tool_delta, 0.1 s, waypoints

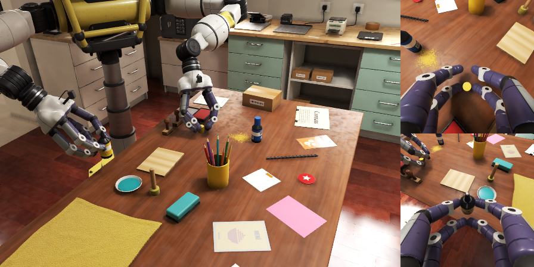R -388 631 1022, 68 73 -2, -3 0 -100, 35, tips 30 -29 235, 29 31 235, -29 11 229, -29 -12 229. L -14 698 1275, 15 82 -55, -97 0 -26, 20, tips 30 22 235, 29 -23 235, -29 -28 235, -29 27 234. Camera 739, -2 50 87, 100 3 0

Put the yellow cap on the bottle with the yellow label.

R500500499500500500484t500516494i503477493m500498499r500502499 L499500501500500500496t500500500i500505498m500508498r500492498
